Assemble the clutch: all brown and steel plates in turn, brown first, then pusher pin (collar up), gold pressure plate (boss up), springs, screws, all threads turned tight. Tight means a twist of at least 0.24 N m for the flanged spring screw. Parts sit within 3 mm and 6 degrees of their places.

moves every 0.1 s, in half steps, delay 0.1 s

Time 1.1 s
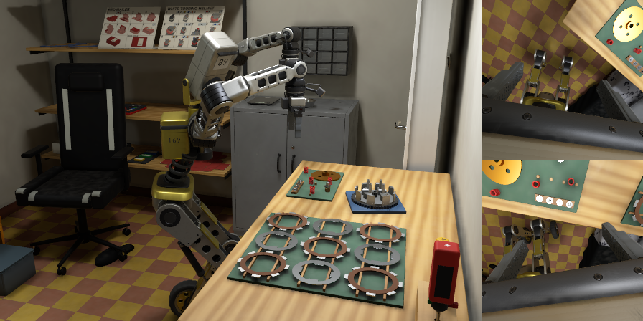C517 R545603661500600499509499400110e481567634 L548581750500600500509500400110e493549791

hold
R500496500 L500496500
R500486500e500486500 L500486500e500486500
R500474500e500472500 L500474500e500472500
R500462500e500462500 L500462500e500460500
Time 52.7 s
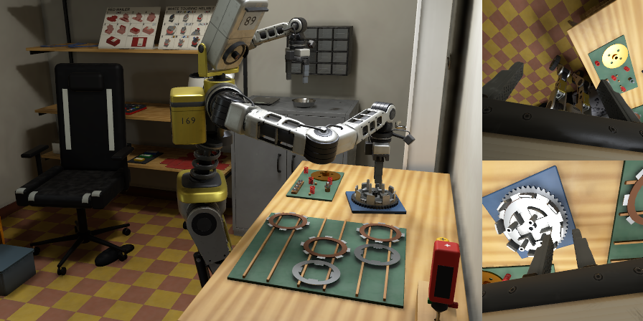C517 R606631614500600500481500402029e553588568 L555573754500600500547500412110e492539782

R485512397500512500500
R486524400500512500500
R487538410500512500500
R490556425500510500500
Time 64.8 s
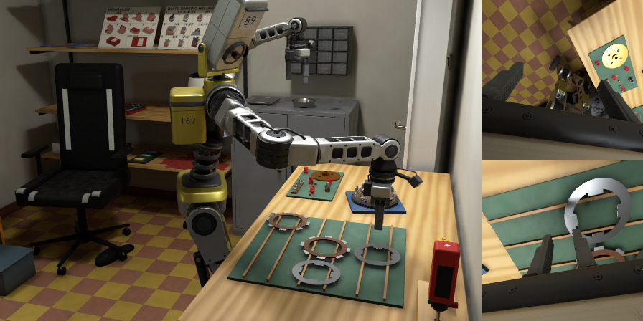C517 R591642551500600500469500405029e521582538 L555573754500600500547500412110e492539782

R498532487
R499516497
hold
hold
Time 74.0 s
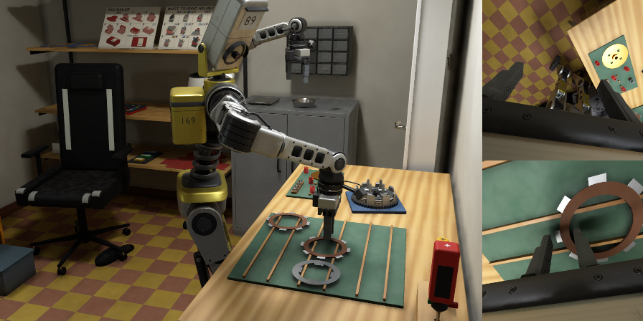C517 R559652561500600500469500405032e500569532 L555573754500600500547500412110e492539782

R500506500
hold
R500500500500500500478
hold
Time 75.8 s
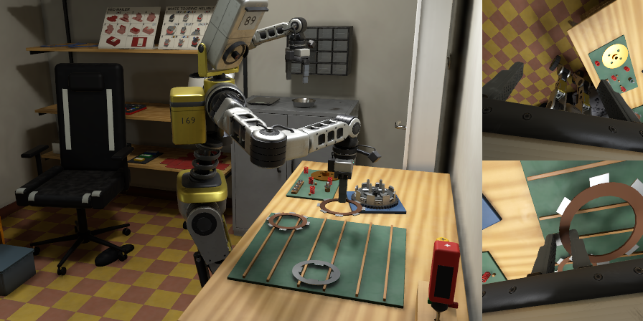C517 R574633585500600500475500403021e517580537 L555573754500600500547500412110e492539782

R556494592500492500500
R555498594500492500500
R555500594501492498500
R555500594501492498500
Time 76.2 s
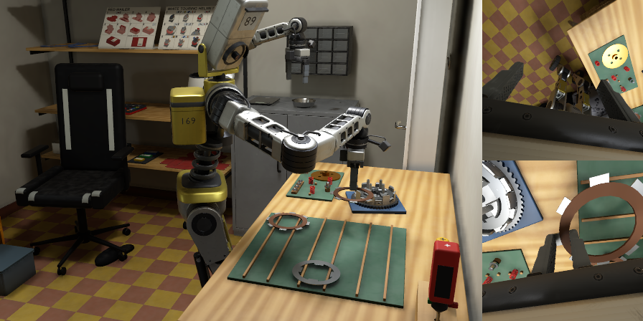C517 R585632605499600500481500402021e537588550 L555573754500600500547500412110e492539781

R556500592500492500500
R556502592500492500500
R556504592501492498500
R556504592501492498500
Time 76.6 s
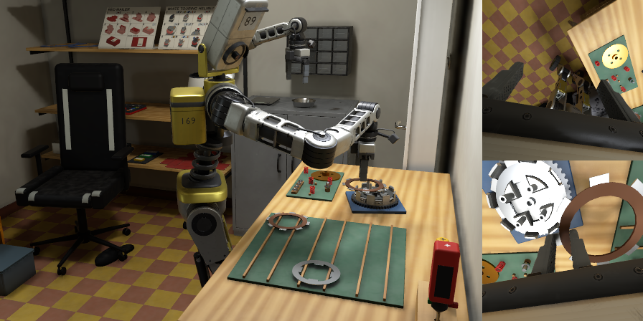C517 R597632625499600500487500401021e552591567 L555573754500600500547500412110e492539781

R553506588501492498500
R550508582499494497500
R537512560501496498500
R524514539501496498500
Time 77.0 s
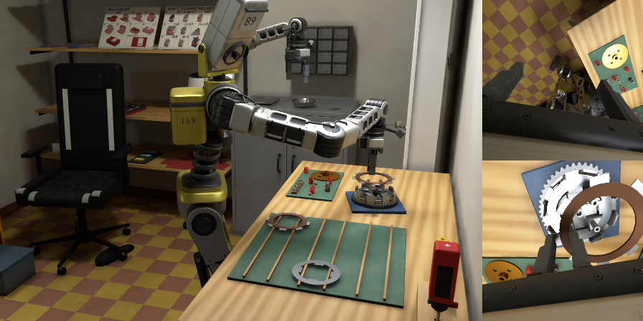C517 R608634643499600499492499400021e561589587 L555573754500600500547500412110e492539781

R512510516
R504504505
hold
hold
R498512499
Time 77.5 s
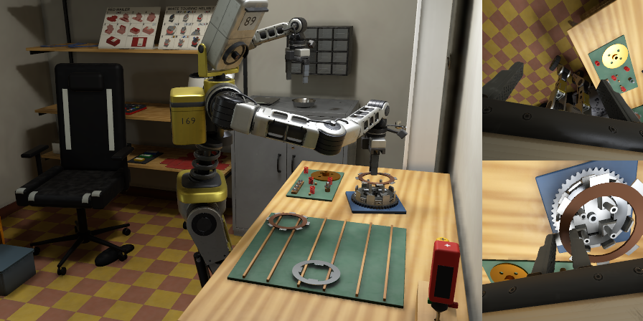C517 R610635646500600500493500400021e562589593 L555573754500600500547500412110e492539781

R498524499
R500534500
R500540500
R500538500
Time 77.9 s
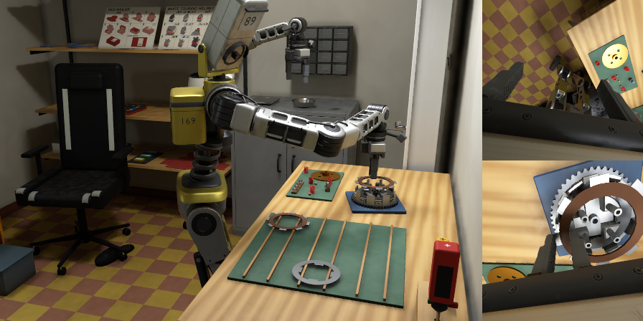C517 R610640646500600500493500400021e562591593 L555573754500600500547500412110e492539782

R500528500
R500522500
R500516500
R500510500
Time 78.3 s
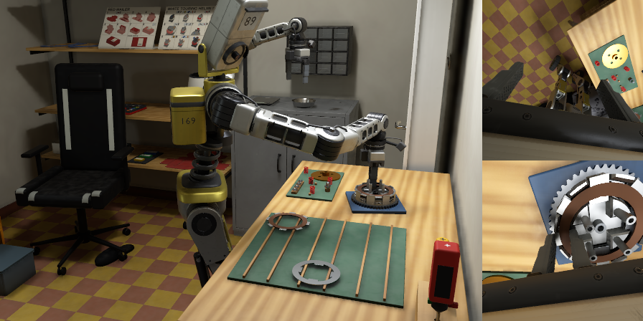C517 R610646646500600500493500400021e561594593 L555573754500600500547500412110e492539782

hold
hold
R500502500500500500510
R500502500500500500508
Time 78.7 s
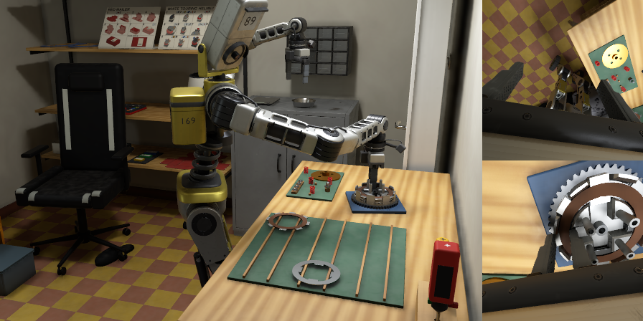C517 R610648646500600500493500400021e561594594 L555573754500600500547500412110e492539782

hold
hold
R500492500
R500476500
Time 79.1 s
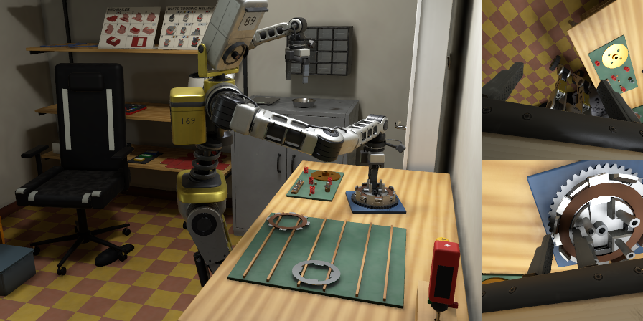C517 R610648646500600500493500400029e561594594 L555573754500600500547500412110e492539782

R499450497
R499426495
R487430474
R468456440499504502500
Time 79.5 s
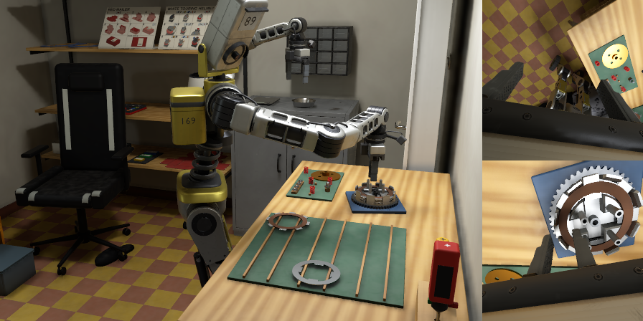C517 R610638646500600500493500400029e562590592 L555573754500600500547500412110e492539782

R455480414499506502500
R451492405502506501500e460512405
R451498405500506500500
R450500407499506502500
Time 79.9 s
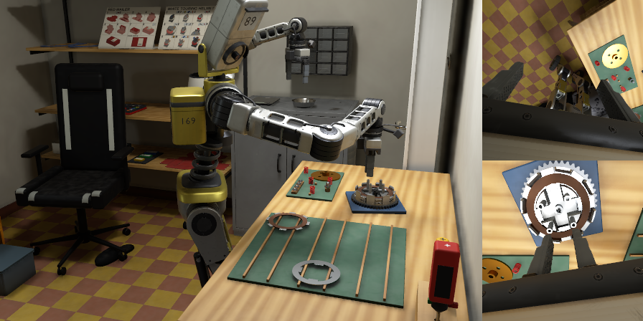C517 R602631630500600500490500401029e557590575 L555573754500600500547500412110e492539782

R450500407499506502500
R451500405
R451500405500504500500
R450500407500506500500
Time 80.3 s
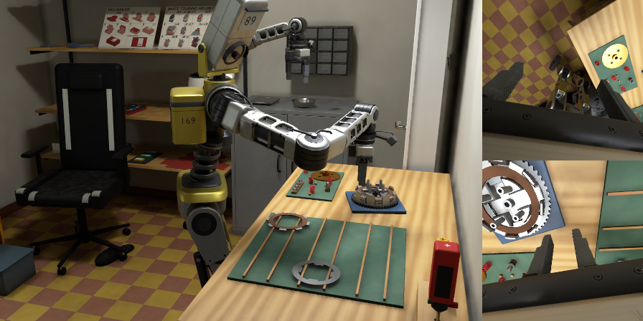C517 R591631610500600500486500401029e544589557 L555573754500600500547500412110e492539782

R450500407501506503500
R452500406501506503500
R452502406500506500500
R450502407500506500500
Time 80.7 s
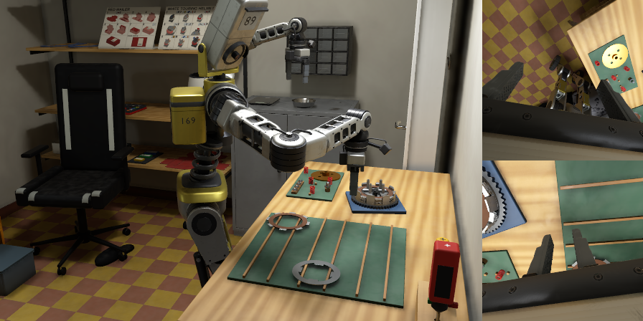C517 R581631590500600500482500402029e527584542 L555573754500600500547500412110e492539782

R450502407500506500500
R451502405500506500500
R452504406499506502500
R452506406499506502500
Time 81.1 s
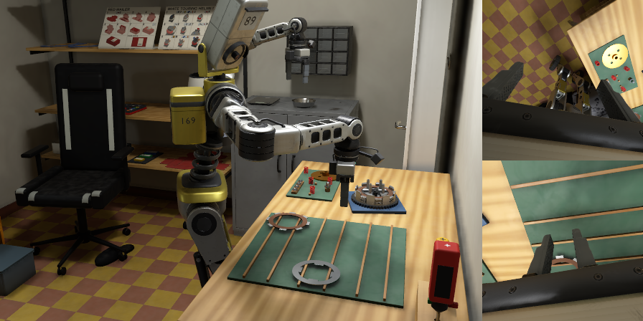C517 R570632570500600500477500403029e507574534 L555573754500600500547500412110e492539782

R451510405500506500500
R451512405498506499500
R451518408498506499500e444464505
R452524410500506500500e450472506
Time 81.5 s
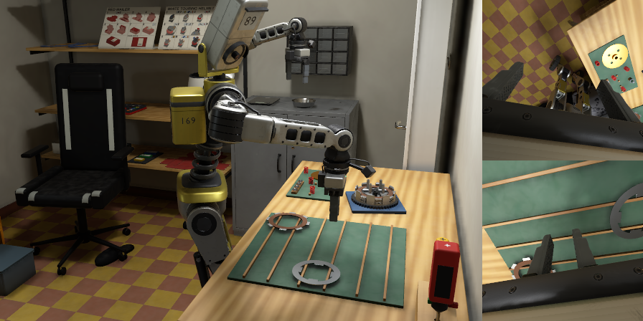C517 R560634549500600500473500404029e491563532 L555573754500600500547500412110e492539782

R456534415500504500500e465482505
R460544424500504500500
R470548444
R483544469499502502500
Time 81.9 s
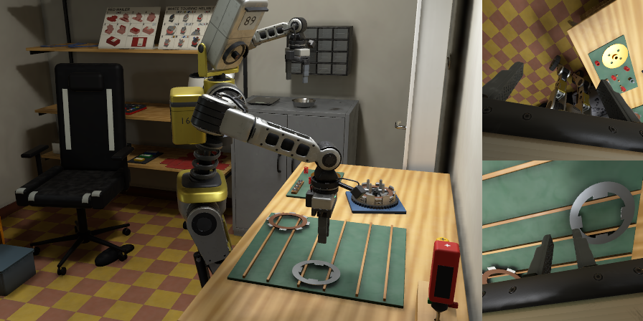C517 R550641531500600500470500405029e484558533 L555573754500600500547500412110e492539782

R495532488
R499516497
hold
hold
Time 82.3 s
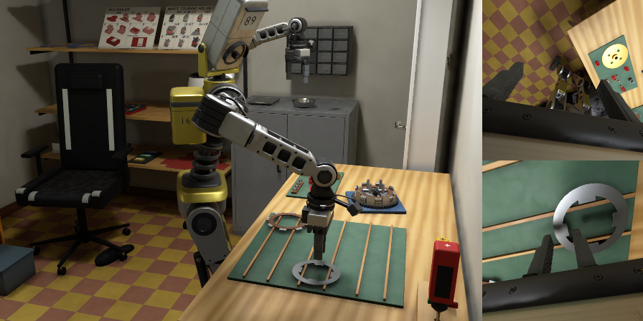C517 R548648527499600500469500405029e485559533 L555573754500600500547500412110e492539782

hold
R502512501
R502524504
R502528504
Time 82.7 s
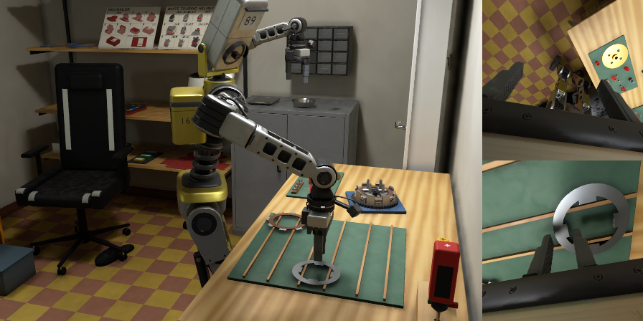C517 R548649527499600500469500405029e485559533 L555573754500600500547500412110e492539782

R500524500
R500516500
R500506500499500497500
hold
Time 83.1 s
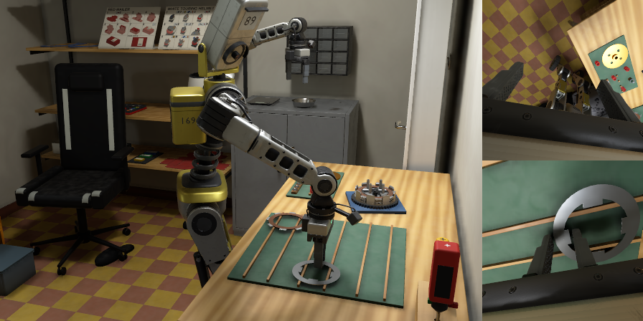C517 R548654528499600500469500405029e487561533 L555573754500600500547500412110e492539782

R498498499500500500481
hold
R500500500
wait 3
R501484503
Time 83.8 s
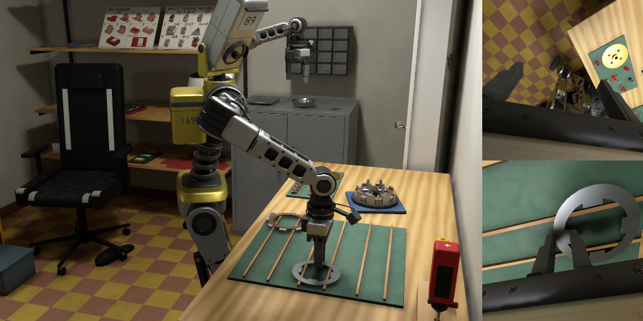C517 R548654528500600500469500405022e487560533 L555573754500600500547500412110e492539782

R501464505
R511444520500498500500
R521432540
R534438561500496500500
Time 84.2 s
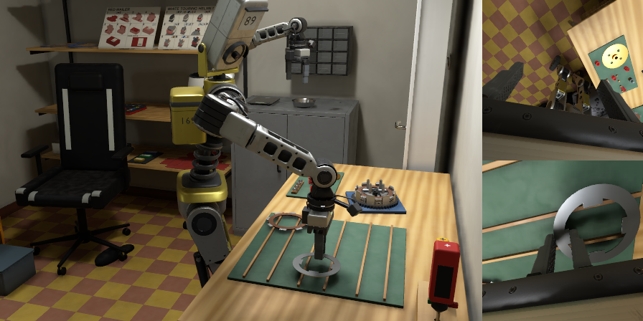C517 R549647529500600500469500405022e485559533 L555573754500600500547500412110e492539782

R543452578500496500500
R546466589500494500500
R547474591500494500500
R549482592502494501500
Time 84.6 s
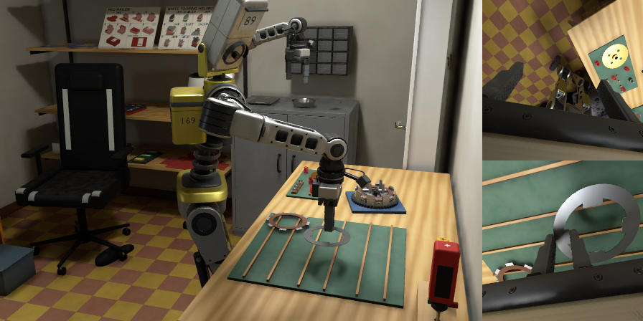C517 R557636545500600500472500404022e489561533 L555573754500600500547500412110e492539782

R550486593502494501500
R550490593500494500500
R550494593500496500500
R550496593500496500500
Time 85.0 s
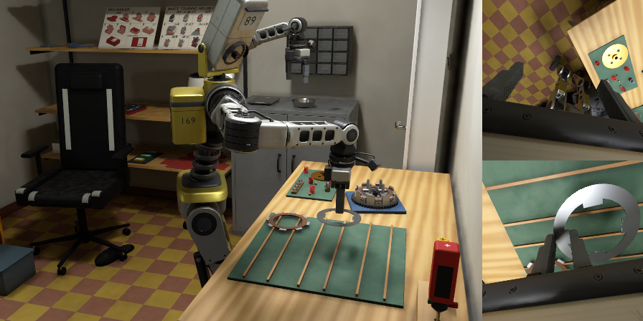C517 R568633565500600500477500403022e504571533 L555573754500600500547500412110e492539782

R550496593500494500500e591550534
R549498595500494500500e588540539
R549500595501494498500
R550500593501494498500
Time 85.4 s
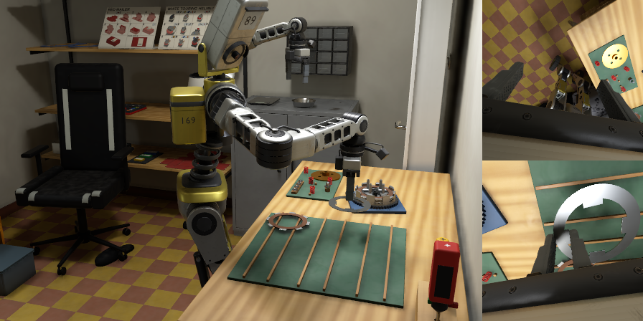C517 R578632585500600500480500402022e523582540 L555573754500600500547500412110e492539782

R550500593500494500500
R550502593500494500500
R550502593500494500500
R550502593500494500500
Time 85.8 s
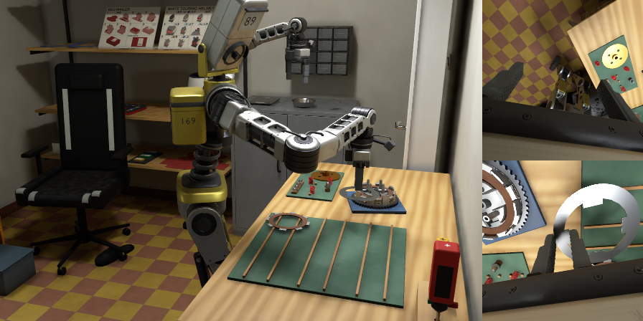C517 R589632605500600500484500401022e541589553 L555573754500600500547500412110e492539781

R548502594501494498500
R548502594501494498500
R549504592
R548506590500496500500
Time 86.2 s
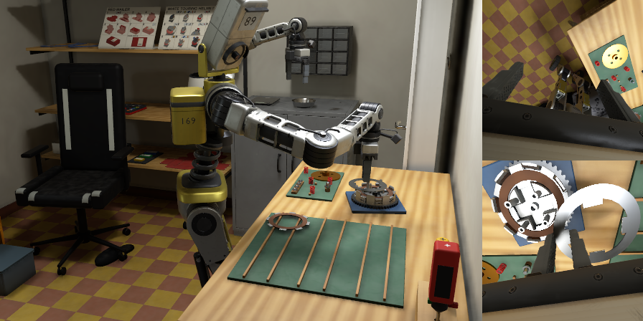C517 R598633622500600500488500401022e554591571 L555573754500600500547500412110e492539781

R546508581499494497500
R534510561
R522512538501498498500
R509510517
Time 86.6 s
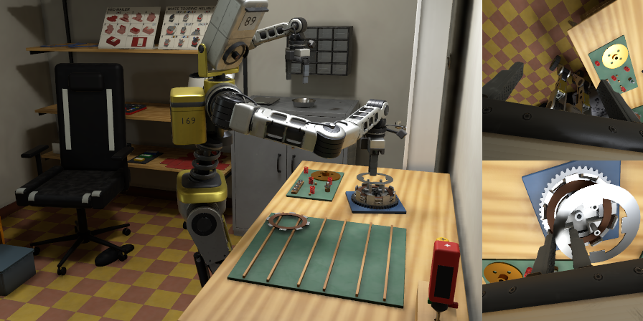C517 R609634642500600499492499400022e561590589 L555573754500600500547500412110e492539781

hold
R500500500
hold
R500502500
R500516500499498502500
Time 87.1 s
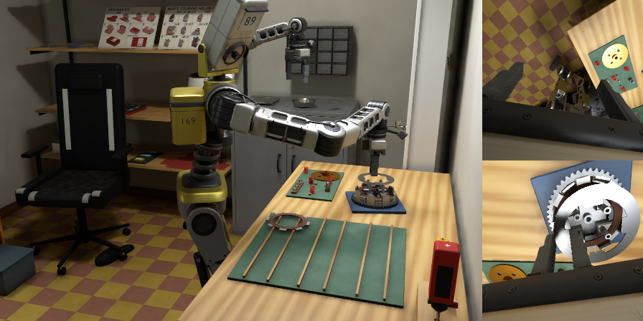C517 R610636644500600500492500400022e562590591 L555573754500600500547500412110e492539781

R498532499
R500542500
R500542500
R500534500
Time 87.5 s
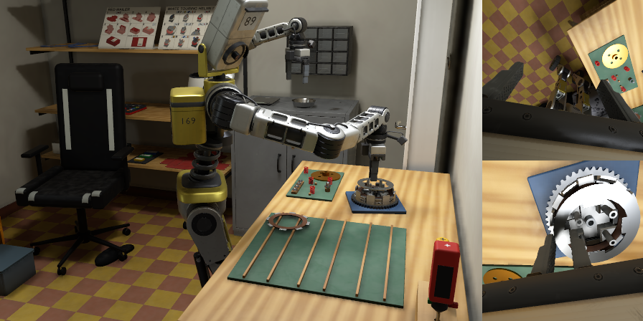C517 R610641644499600500493500400022e561592592 L555573754500600500547500412110e492539782

R500524500
R500512500
hold
hold
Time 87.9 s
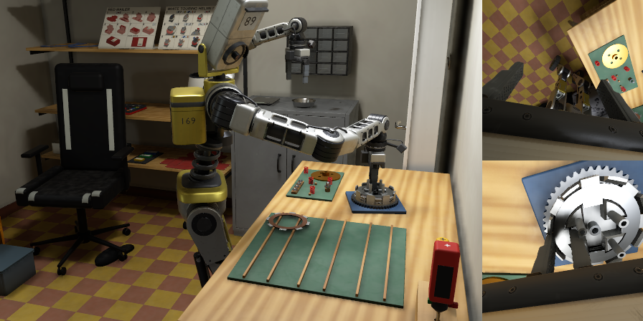C517 R610647644500600500493500400022e561594592 L555573754500600500547500412110e492539782

R500502500500500500510
R500502500500500500507
hold
hold
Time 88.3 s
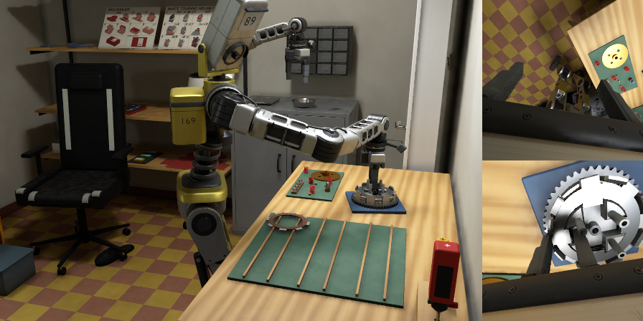C517 R610647644500600500493500400029e561594592 L555573754500600500547500412110e492539782

R500492500
R500476500
R498452499
R496430495
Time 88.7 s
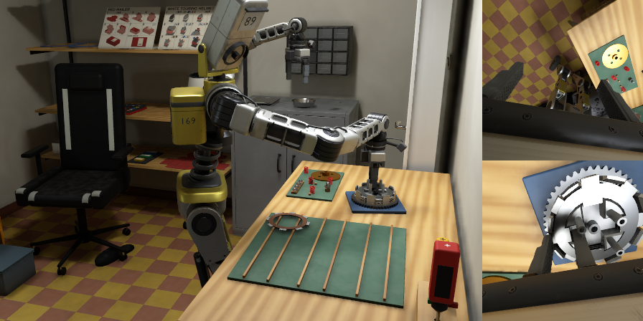C517 R610645644500600500493500400029e561593592 L555573754500600500547500412110e492539782

R480432479500496500500
R452456454500488500500
R431480435500484500500e468512415
R423494429500484500500
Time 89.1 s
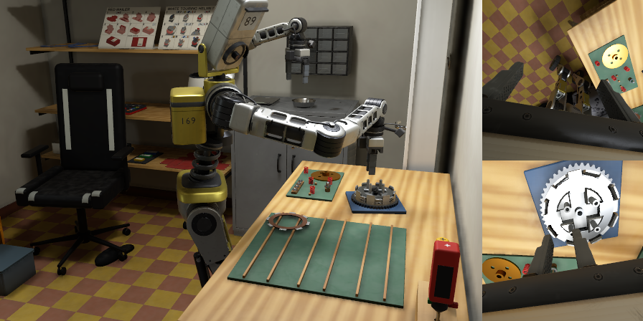C517 R605632640500600500497500400029e560589584 L555573754500600500547500412110e492539782

R423498429499484502500
R423500429499484502500
R423502429499482502500
R423502429499482502500
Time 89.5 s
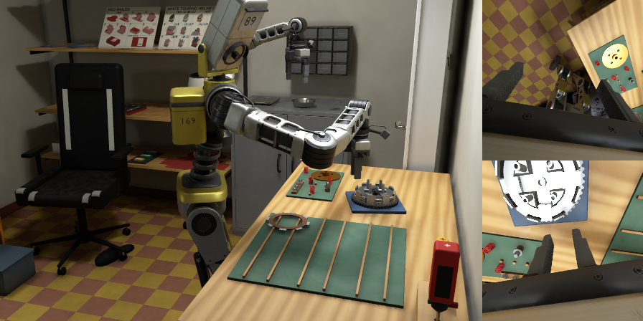C517 R589631624501600500509500400029e550591565 L555573754500600500547500412110e492539782

R423502429501484503500
R423502429502484501500
R423504429500482500500
R424504431499482502500
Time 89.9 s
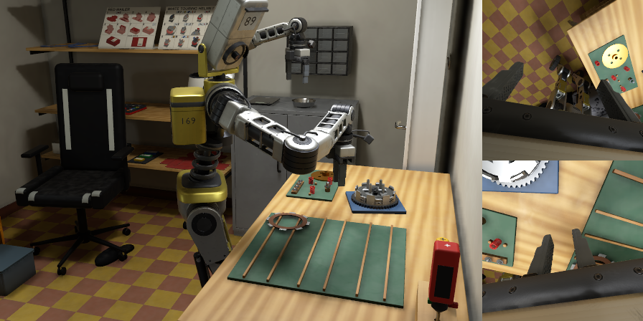C517 R573631609501600500521500402029e535588548 L555573754500600500547500412110e492539782

R425508430499484502500
R425510430500484500500
R427516431500484500500
R427524431499484502500
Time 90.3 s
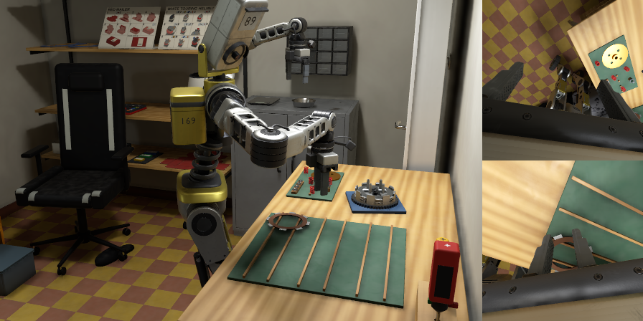C517 R557633594501600500533500406029e514579536 L555573754500600500547500412110e492539782

R433536436499486502503
R443550447500488500500
R460554461500492500500
R480546479
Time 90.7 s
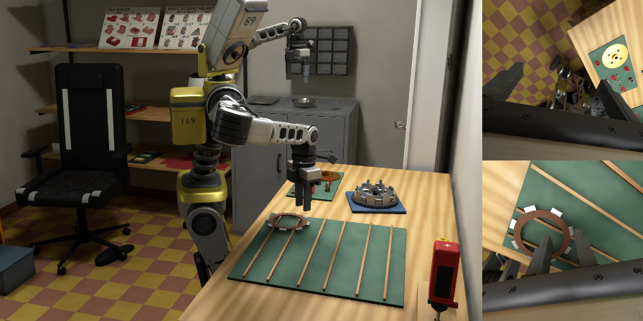C517 R542640581500600500543500410032e494564532 L555573754500600500547500412110e492539782

R493530492500498500500
R498514499
hold
hold
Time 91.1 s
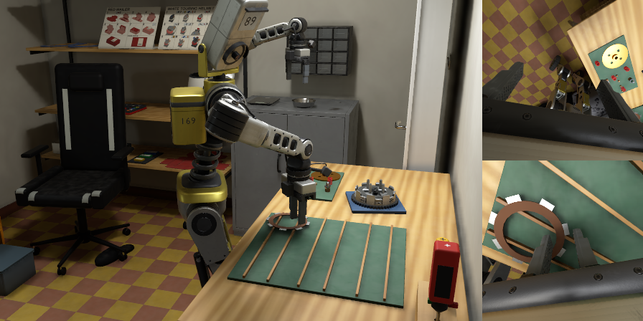C517 R540647578501600500546500411032e492562532 L555573754500600500547500412110e492539782

hold
R502512501
R502526501
R502530501
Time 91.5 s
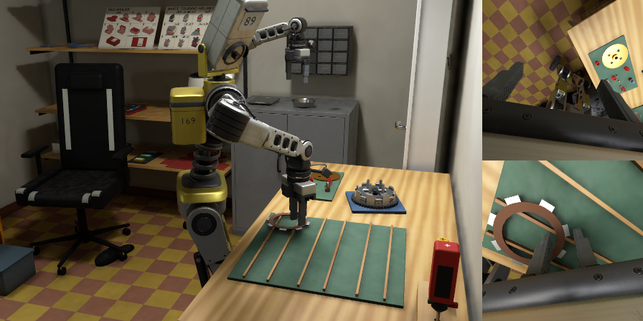C517 R540649578500600500545500411032e493563532 L555573754500600500547500412110e492539782

R502526501
R500516500499500502500
hold
R500502500
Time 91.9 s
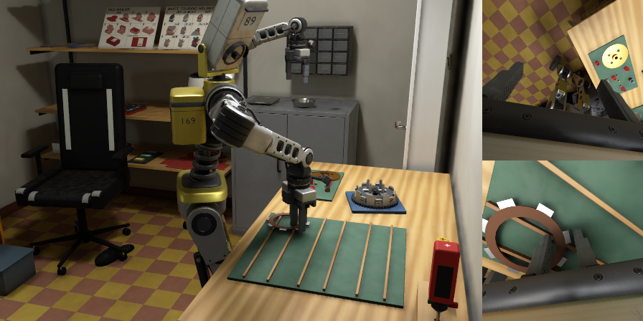C517 R540653578500600500545500411032e496565532 L555573754500600500547500412110e492539782

R500502500500500500478
hold
hold
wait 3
R501486498
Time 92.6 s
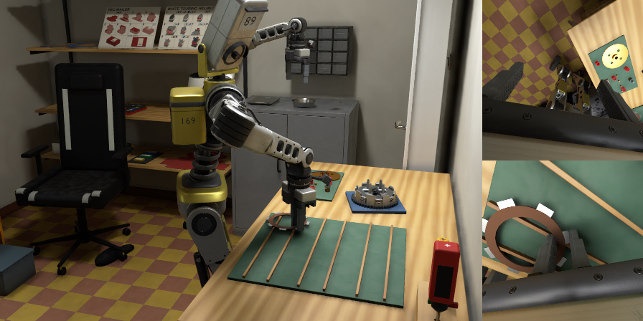C517 R540653579500600500545500411020e496566532 L555573754500600500547500412110e492539782

R503468499
R512444507500504500500
R526430515500506500500
R547432527500510500500
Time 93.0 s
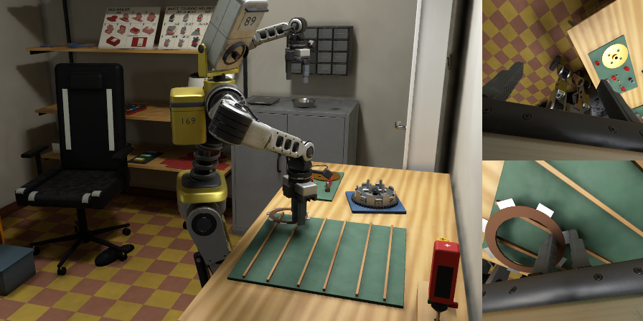C517 R541647579500600500544500410020e494564532 L555573754500600500547500412110e492539782

R565442539500514500500
R579458547500518500500
R584472550500520500500
R586484551500520500500e601556533
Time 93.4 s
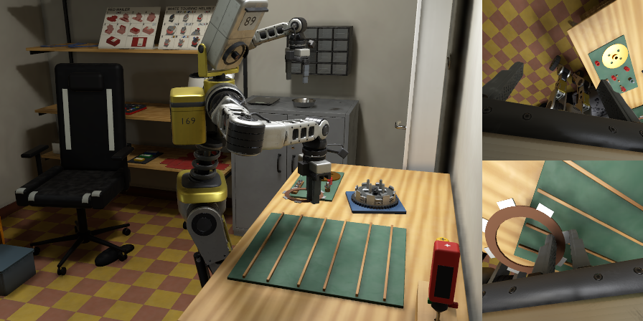C517 R554634586500600499535500406020e506573533 L555573754500600500547500412110e492539781

R589490551500518500500e598546542
R589494551501518498500
R588500552501520498500
R588500552501520498500
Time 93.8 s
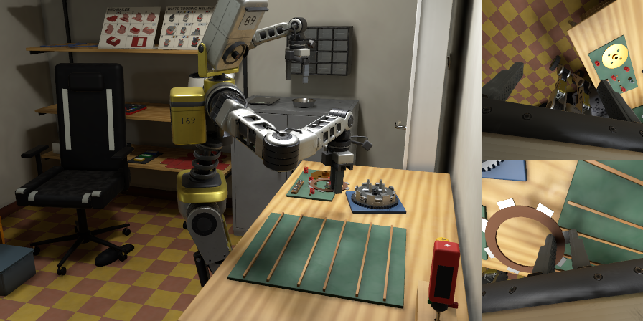C517 R572632597499600500522500402020e527585542 L555573754500600500547500412110e492539782

R588502552500520500500
R586502551500520500500
R586504551499520497500
R583508548499518497500
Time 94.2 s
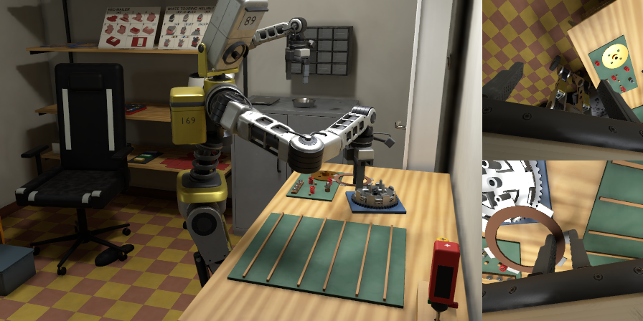C517 R591632608499600500506500400020e543590556 L555573754500600500547500412110e492539782

R575510543501516498500
R556512532501512498500
R536514518501508498500
R517510507
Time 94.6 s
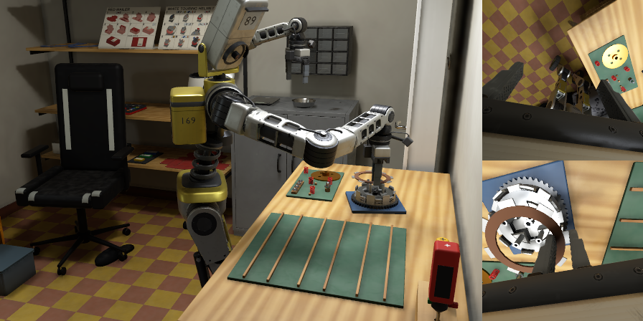C517 R606634618499600500494500400020e554591570 L555573754500600500547500412110e492539782

hold
R500502500
hold
hold
